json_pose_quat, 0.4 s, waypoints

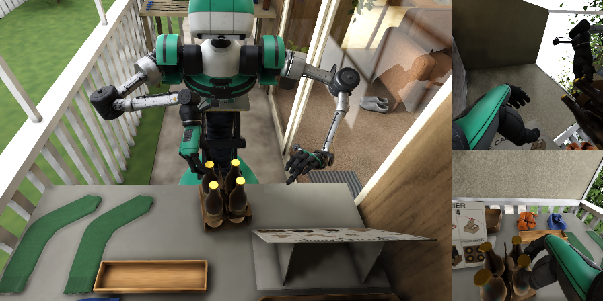R 518 -47 227, 23 47 -86, 90 -44 0, 21, tips 16 29 124, 24 65 125, 6 64 125, -10 43 56, -22 42 51. L 548 212 218, 69 -70 -16, -2 20 -98, 57, tips 15 -10 124, 21 -83 126, 4 -83 125, -13 -83 122, -28 -85 109. Base. Camera 1022 -22 865, -67 4 -74, 3 100 3
{"right": {"position": [0.518, -0.047, 0.227], "rotation": [0.143, -0.819, -0.507, -0.228], "gripper": 0.021, "thumb": [0.016, 0.029, 0.124], "index": [0.024, 0.065, 0.125], "middle": [0.006, 0.064, 0.125], "ring": [-0.010, 0.043, 0.056], "little": [-0.022, 0.042, 0.051]}, "left": {"position": [0.548, 0.212, 0.218], "rotation": [0.283, -0.245, 0.722, -0.582], "gripper": 0.057, "thumb": [0.015, -0.010, 0.124], "index": [0.021, -0.083, 0.126], "middle": [0.004, -0.083, 0.125], "ring": [-0.013, -0.083, 0.122], "little": [-0.028, -0.085, 0.109]}, "base": [0.000, 0.000, 0.000]}

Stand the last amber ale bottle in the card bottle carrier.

{"right": {"position": [0.517, -0.048, 0.214], "rotation": [0.140, -0.819, -0.508, -0.225], "gripper": 0.006, "thumb": [0.020, 0.051, 0.117], "index": [0.022, 0.054, 0.122], "middle": [0.006, 0.054, 0.121], "ring": [-0.011, 0.042, 0.056], "little": [-0.021, 0.042, 0.051]}, "left": {"position": [0.548, 0.212, 0.219], "gripper": 0.058, "ring": [-0.013, -0.084, 0.122]}}
